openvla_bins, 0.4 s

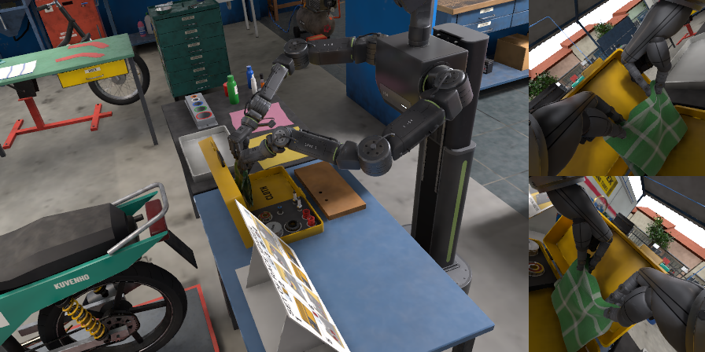R -92 -65 1578, -8 94 33, -70 19 -69, 0, tips 15 26 105, 22 39 105, 6 38 105, -8 36 47, -18 35 43. L -62 -18 1508, -20 76 62, 98 20 7, 0, tips 11 -34 106, 21 -47 107, 1 -45 107, -8 -36 47, -18 -35 42. Base. Camera 993, -12 -81 -57

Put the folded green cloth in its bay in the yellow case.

159 143 149 115 119 147 0 128 128 128 128 128 128 128 128 128 128 128 128 128 128 128 159 143 149 124 111 147 0 128 128 128 128 128 128 128 128 128 128 128 128 128 128 128 128 128 128
